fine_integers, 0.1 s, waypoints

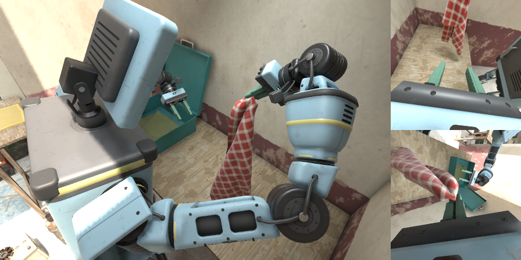R 429 -149 594, -12 70 -71, -52 56 64, 2. L 377 145 352, 4 -85 -53, -100 -5 0, 49. Base. Camera -10 -488 924, 43 61 -66, 83 -56 2
42941,-14892,59434,-8334,26896,11533,241,37700,14505,35198,16516,-15757,9178,4945,0,0,0

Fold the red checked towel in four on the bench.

42954,-14880,59404,-6311,28037,11602,0,37664,14513,35305,16518,-15761,9179,4945,16,-45,-1
